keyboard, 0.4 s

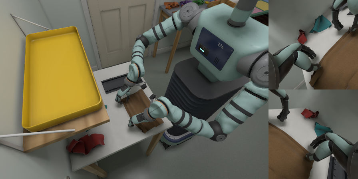R -39 672 412, 8 99 -12, -88 1 -48, 28, tips 13 19 104, 18 60 105, 4 59 105. L 29 672 282, -3 99 13, 95 -1 32, 27, tips 13 -19 104, 18 -59 105, 3 -59 105. Base. Camera 709, 2 80 59, 100 -3 0

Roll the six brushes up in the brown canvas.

R> w1 i1 q9 j1 z5 L> d1 k1 e9 z6
